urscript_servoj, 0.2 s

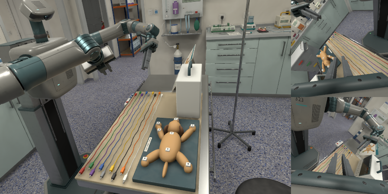R joints 103 56 -88 116 -36 62 -78, 466 -103 368, -22 78 -58, 80 49 35, 18. L joints 110 59 -107 106 -40 59 -101, 557 186 288, -5 -74 -67, -75 48 -46, 19. Torso joints 685. Base. Camera 899 -871 641, -29 85 -44, 96 27 -10
servoj([1.8054, 0.9824, -1.5321, 2.0197, -0.6355, 1.0741, -1.3689]) # right
rq_move(218) # right
servoj([1.9167, 1.0317, -1.8699, 1.8483, -0.6924, 1.0282, -1.7551]) # left
rq_move(218) # left
set_torso([0.685])
set_base([0.000, 0.000, 0.0000])

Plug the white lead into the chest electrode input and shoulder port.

servoj([1.7527, 1.0113, -1.5560, 2.0225, -0.5862, 0.9295, -1.3354]) # right
servoj([1.8561, 1.0539, -1.8768, 1.8683, -0.6386, 0.8974, -1.6873]) # left
set_base([0.000, 0.000, -0.0001])
